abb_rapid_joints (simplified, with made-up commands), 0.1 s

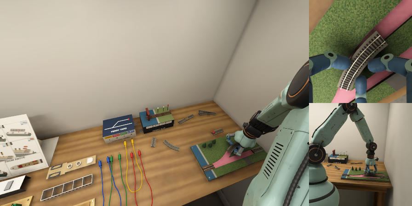R joints 48 29 117 14 29 100, 282 -325 29, 3 0 -100, -94 -35 -3, 27, tips 0 -25 133, 17 11 132, -16 10 131. Torso joints 285. Base. Camera 53 194 682, 72 -14 -68, -20 -98 0
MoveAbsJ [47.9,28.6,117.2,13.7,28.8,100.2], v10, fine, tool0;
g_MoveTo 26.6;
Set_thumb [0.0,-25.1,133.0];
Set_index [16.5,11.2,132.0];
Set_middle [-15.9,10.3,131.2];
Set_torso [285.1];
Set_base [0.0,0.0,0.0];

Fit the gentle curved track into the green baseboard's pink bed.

MoveAbsJ [47.8,29.1,117.5,14.5,27.8,99.4], v40, fine, tool0;
g_MoveTo 11.8;
Set_thumb [0.0,-19.9,130.1];
Set_index [17.0,8.8,131.6];
Set_middle [-15.1,6.0,129.7];
Set_base [-0.1,-0.1,0.0];
